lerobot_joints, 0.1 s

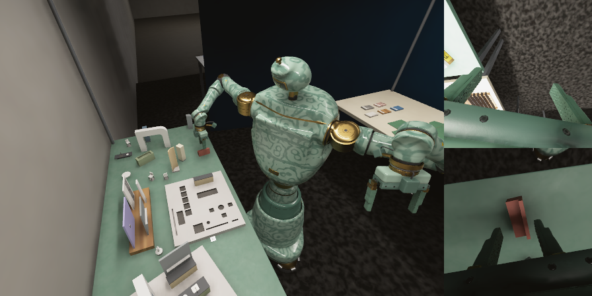R joints 89 121 -108 133 -128 82 -165, 196 -487 76, 0 0 -100, 41 91 0, 52. L joints 65 96 -20 125 164 -150 130, 313 453 367, 20 16 -97, -60 80 0, 110. Torso joints 325. Base. Camera 910 368 908, -57 -55 -62, -67 74 -5
{"right_j1.pos": 88.8, "right_j2.pos": 120.6, "right_j3.pos": -107.7, "right_j4.pos": 132.8, "right_j5.pos": -127.9, "right_j6.pos": 81.5, "right_j7.pos": -165.1, "right_grip.pos": 47, "left_j1.pos": 65.5, "left_j2.pos": 96.4, "left_j3.pos": -19.8, "left_j4.pos": 125.4, "left_j5.pos": 163.7, "left_j6.pos": -150.2, "left_j7.pos": 130.1, "left_grip.pos": 100, "t1.pos": 325.2, "forward.pos": 0.0, "left.pos": 0.0, "turn_left.pos": 0.0}

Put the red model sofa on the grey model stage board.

{"right_j1.pos": 88.4, "right_j2.pos": 120.0, "right_j3.pos": -108.7, "right_j4.pos": 132.4, "right_j5.pos": -128.1, "right_j6.pos": 80.1, "right_j7.pos": -164.0, "right_grip.pos": 47, "left_j1.pos": 65.3, "left_j2.pos": 96.3, "left_j3.pos": -19.7, "left_j4.pos": 125.4, "left_j5.pos": 163.8, "left_j6.pos": -150.3, "left_j7.pos": 130.2, "left_grip.pos": 100, "t1.pos": 325.2, "forward.pos": 0.0, "left.pos": 0.0, "turn_left.pos": 0.0}
